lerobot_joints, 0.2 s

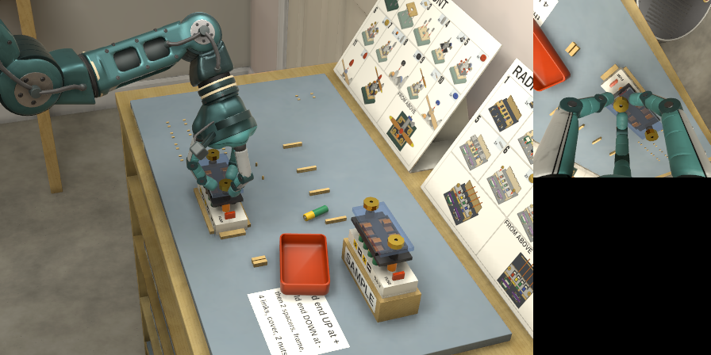R joints 13 26 70 -40 -90 -99, 506 -169 939, 0 0 -100, 10 99 0, 27, tips 0 -23 152, 18 10 151, -19 11 151. Torso joints 835. Base. Camera -174 -954 1737, 56 57 -61, 72 -69 2
{"j1.pos": 12.8, "j2.pos": 25.9, "j3.pos": 69.9, "j4.pos": -39.6, "j5.pos": -90.0, "j6.pos": -99.2, "grip.pos": 18, "thumb_x.pos": 0.0, "thumb_y.pos": -22.9, "thumb_z.pos": 152.1, "index_x.pos": 18.0, "index_y.pos": 10.4, "index_z.pos": 151.4, "middle_x.pos": -18.8, "middle_y.pos": 10.8, "middle_z.pos": 151.4, "t1.pos": 835.0, "forward.pos": 0.0, "left.pos": 0.0, "turn_left.pos": 0.0}

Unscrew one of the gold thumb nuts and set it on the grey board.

{"j1.pos": 13.4, "j2.pos": 33.3, "j3.pos": 57.1, "j4.pos": -38.1, "j5.pos": -103.2, "j6.pos": -74.3, "grip.pos": 20, "thumb_x.pos": 0.0, "thumb_y.pos": -23.4, "thumb_z.pos": 152.1, "index_x.pos": 19.5, "index_y.pos": 11.1, "index_z.pos": 151.4, "middle_x.pos": -20.3, "middle_y.pos": 11.9, "middle_z.pos": 151.9, "t1.pos": 835.0, "forward.pos": 0.0, "left.pos": 0.0, "turn_left.pos": 0.0}
